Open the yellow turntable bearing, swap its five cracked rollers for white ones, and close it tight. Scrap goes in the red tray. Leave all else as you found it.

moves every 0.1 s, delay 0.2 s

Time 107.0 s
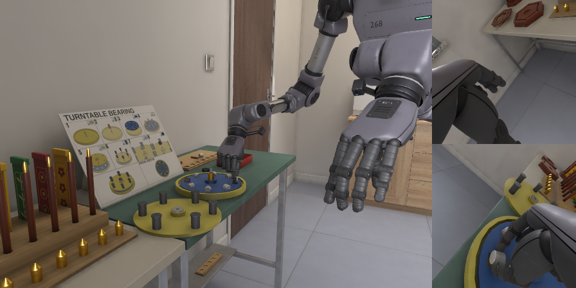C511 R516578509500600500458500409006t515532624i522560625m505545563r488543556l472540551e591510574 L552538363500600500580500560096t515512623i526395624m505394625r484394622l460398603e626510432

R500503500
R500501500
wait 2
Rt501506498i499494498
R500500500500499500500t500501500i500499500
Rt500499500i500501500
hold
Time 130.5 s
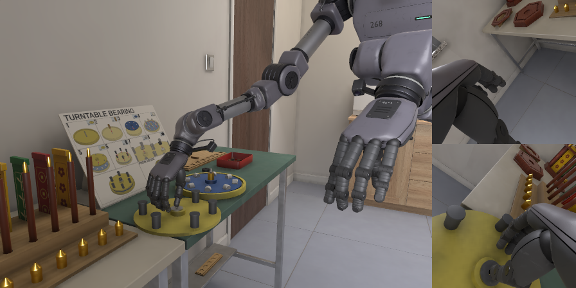C511 R470579450500600500444500417025t515527625i522567625m505567625r487567622l468567609e549497500 L552538363500600500580500560096t515512623i526395624m505394625r484394622l460398603e626510432

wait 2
R502501500t500499500
hold
R503501500
hold
R502501500
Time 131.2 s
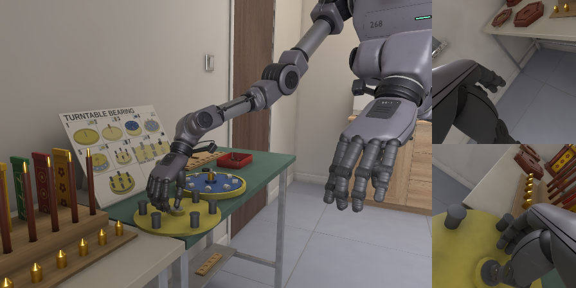C511 R470580450500600500444500417024t515527624i522567625m505567625r487567622l468567609e549497500 L552538363500600500580500560096t515512623i526395624m505394625r484394622l460398603e626510432

Rt500498500
hold
R501501500
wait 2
R501501499
hold
Rt500500501
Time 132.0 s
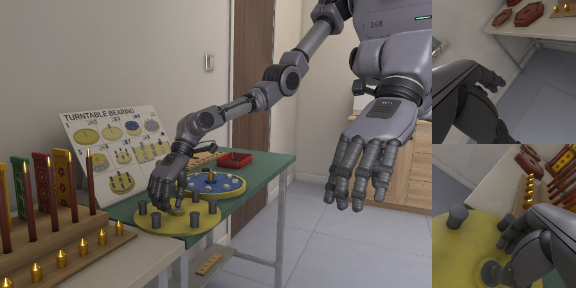C511 R471580450500600500444500417026t515526624i522567625m505567625r487567622l468567609e550498500 L552538363500600500580500560096t515512623i526395624m505394625r484394622l460398603e626510432

R501501499
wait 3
R501502500500500500500t501501500
hold
hold
R501501499t501501499
R501498499
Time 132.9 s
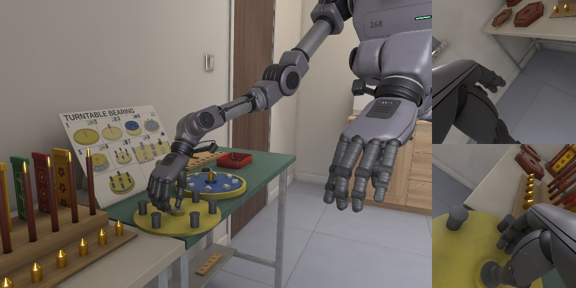C511 R471580449500600500444500417026t515526625i522567625m505567625r487567622l468567609e550497500 L552538363500600500580500560096t515512623i526395624m505394625r484394622l460398603e626510432

R500495500t501501499
R499491500
R500487501t500497500i500503500m500502500r500503500l499503500
R503486504500501500500t499493500i501506500m500506500r499506500l499506500
R506488508500503500500t499491500i501509500m500509500r499509500l498509500
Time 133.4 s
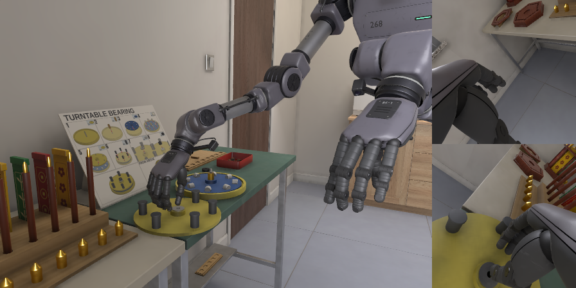C511 R471577449500600500444500417025t516527624i522567625m505567625r487567622l468568609e551499501 L552538363500600500580500560096t515512623i526395624m505394625r484394622l460398603e626510432

R507493511500504500500t500489500i501510500m500510500r499510500l498510500
R507497512500503500500t500491500i501508500m500509500r499508500l498508500
R505500508500502500500
hold
Ri500501500r500501500
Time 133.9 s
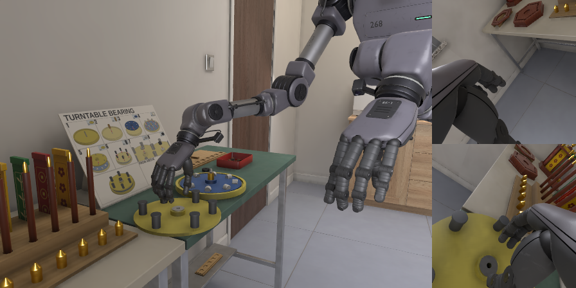C511 R474573454500600500440500420051t515514624i523580625m505580625r486580622l465581609e558506507 L552538363500600500580500560096t515512623i526395624m505394625r484394622l460398603e626510432

hold
R500501500
R500509500
R500517500
R500519500
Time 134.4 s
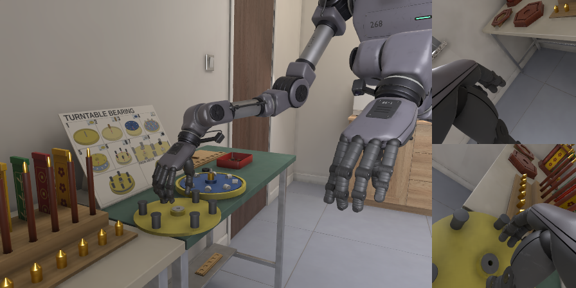C511 R475574454500600500440500420054t515512624i524581625m505582625r486581622l465581609e559507507 L552538363500600500580500560096t515512623i526395624m505394625r484394622l460398603e626510432

R500517500
R500513500
R500510500t500503500i500498500m500498500r500498500l501497500
R500507500t500506500i499495500m500495500r500495500l501494500
Rt500509500i499492500m500492500r501492500l502491500
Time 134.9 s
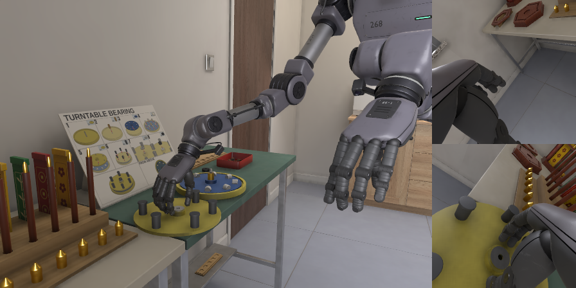C511 R475582454500600500440500420054t515512624i524581625m505582625r486581622l465581609e556504505 L552538363500600500580500560096t515512623i526395624m505394625r484394622l460398603e626510432

R500501499t500511500i499490500m500490500r501490500l501494500
Rt500503500i500496500m500496500r500495500l501496500
Rt501506499i500497499m500499499r500497500
R500501501500499499500t502520495i499492498m500497498
Rt503532489i499485496m500493497l500499500
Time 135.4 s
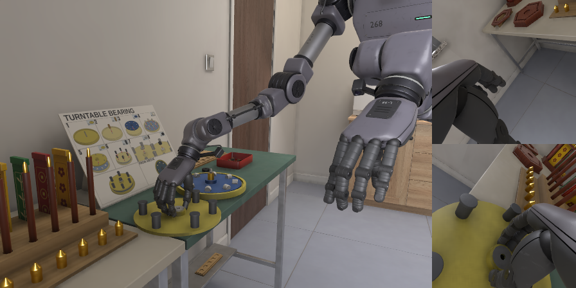C511 R475583453500600500440500420037t515521624i523572625m505573626r487571622l467572609e555504504 L552538363500600500580500560096t515512623i526395624m505394625r484394622l460398603e626510432

R500500500500500500500t503531489i499484496m500491498
R500500500t503532489i498480495m500488497r500499500l500498500
Rm500487497r500497500l501497500
R500499500t504531489
R500491500
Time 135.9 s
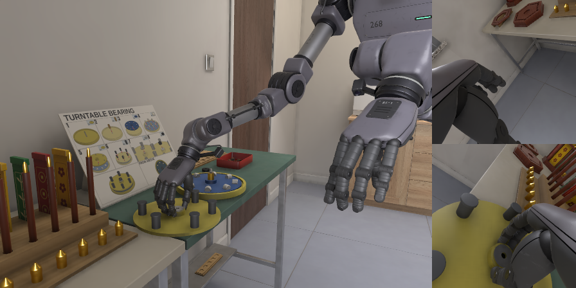C511 R475583454500600500440500420033t514525623i523572625m505574625r487570622l467570609e555503504 L552538363500600500580500560096t515512623i526395624m505394625r484394622l460398603e626510432

R500481500
R499474500
R498471500
R500474504
R502478509500499500500
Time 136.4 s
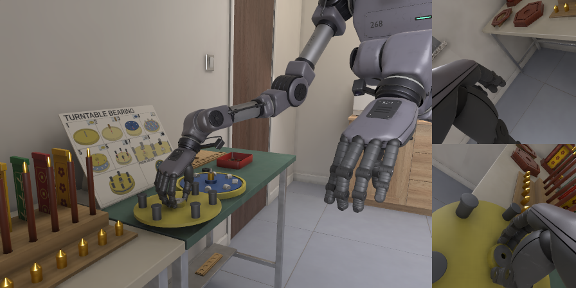C511 R475576454500600500440500420033t514525624i523572625m505574626r487567622l468568609e558506506 L552538363500600500580500560096t515512623i526395624m505394625r484394622l460398603e626510432

R505487518500498500500
R508493527500497500500
R512494537500497500500
R514490545500496500500
R515486550500496499500
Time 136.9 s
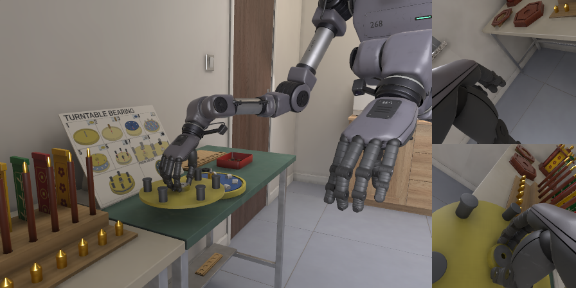C511 R478569463500600500442500418033t514525624i523572625m505574626r487567622l468568609e562511515 L552538363500600500580500560096t515512623i526395624m505394625r484394622l460398603e626510432

R516485551500496499500
R516490551500496500500t506532488
R516496551500495500500
R516499551500495499500
R515499548500496499500
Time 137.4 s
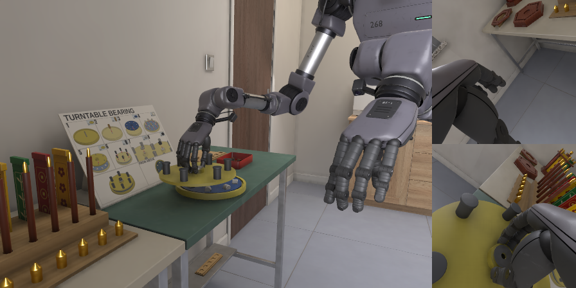C511 R488563488499600500448500414033t514525624i523572625m505574626r487567622l468568609e570515543 L552538363500600500580500560096t515512623i526395624m505394625r484394622l460398603e626510432

R512499540500497500500
R510499532500497500500
R506500522
R503501513
R501504505
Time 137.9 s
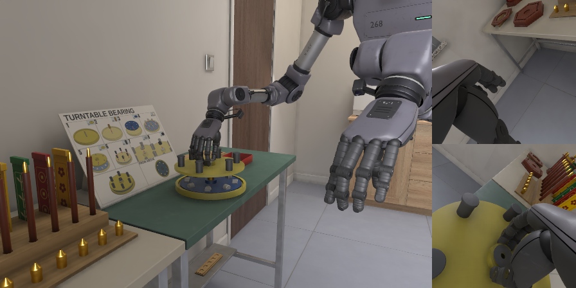C511 R496563509500600500455500411033t515525624i523572625m505574626r487567622l468568609e573506572 L552538363500600500580500560096t515512623i526395624m505394625r484394622l460398603e626510432

R500507502
R500510500
R500510499
R500506500
hold
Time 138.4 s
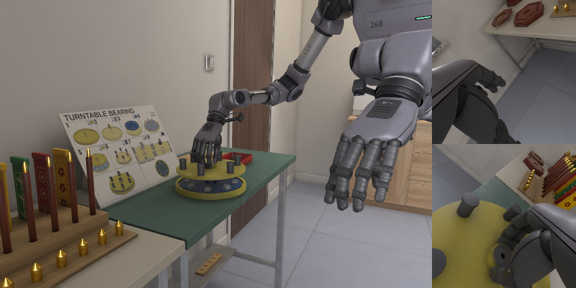C511 R497567512500600500454500411033t515525624i523572625m505574626r487567622l468568609e574505575 L552538363500600500580500560096t515512623i526395624m505394625r484394622l460398603e626510432

hold
R499498500
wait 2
R499498500
hold
Rt503531488m500487496
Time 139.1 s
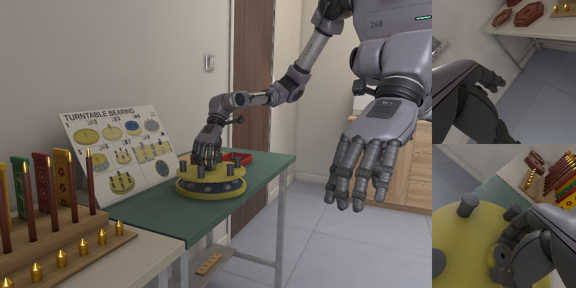C511 R497568512500600500454500411033t515525624i523572625m505574626r487567622l468568609e575506574 L552538363500600500580500560096t515512623i526395624m505394625r484394622l460398603e626510432

hold
hold
R499499500
R499500500
R500501499
R500502499
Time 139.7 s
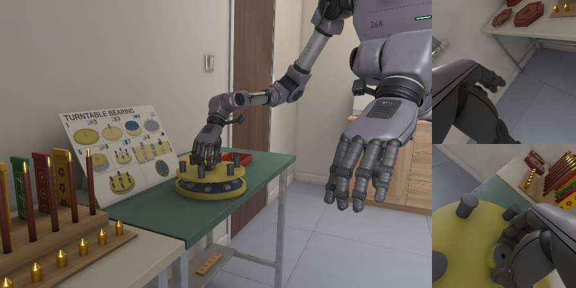C511 R496569512500600500454500411033t514525624i523572625m505574626r487567622l468568609e575506574 L552538363500600500580500560096t515512623i526395624m505394625r484394622l460398603e626510432

R500501499500500501500
R500500500
R500499501
R500499502
R499499502
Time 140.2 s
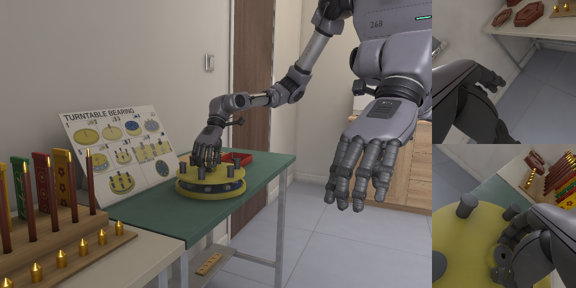C511 R497570511499600500454500411033t514525623i523572625m505574626r487567622l468568609e575506573 L552538363500600500580500560096t515512623i526395624m505394625r484394622l460398603e626510432

R498499500
R497500499t505531488
R498502499
R499503500
R500504500
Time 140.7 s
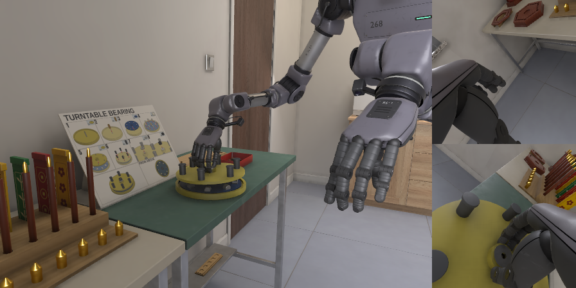C511 R496570512499600500454500411033t514525624i523572625m505574626r487567622l468568609e575506573 L552538363500600500580500560096t515512623i526395624m505394625r484394622l460398603e626510432

R500504500
R500504500
R500504500
R500505500
R499504500
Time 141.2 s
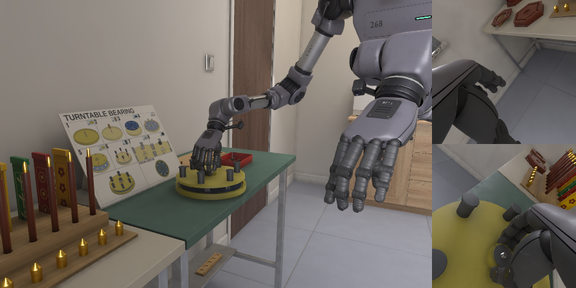C511 R496573512499600500454500411033t515525624i523572625m505574626r487567622l468568609e576507571 L552538363500600500580500560096t515512623i526395624m505394625r484394622l460398603e626510432

R499502500
R500500500
hold
hold
R500501500500499500500t502516496i499490498m500493498
Rt501500500i500500501m500499500
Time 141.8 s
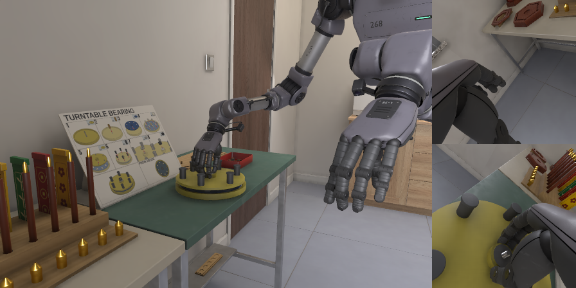C511 R496575512499600500454500411033t515525624i523572625m505574626r487567622l468568609e576508570 L552538363500600500580500560096t515512623i526395624m505394625r484394622l460398603e626510432

Rt500499500i500501500m500501500r500501500l500501500
Rm500501500
R500501501500499499500t500501500i500501500m500501500r500502500l500502500
R500500500t500500499i500501500m500502500r500502500l500502500
Rt500496500i500505500m500505500r500505500l499505500
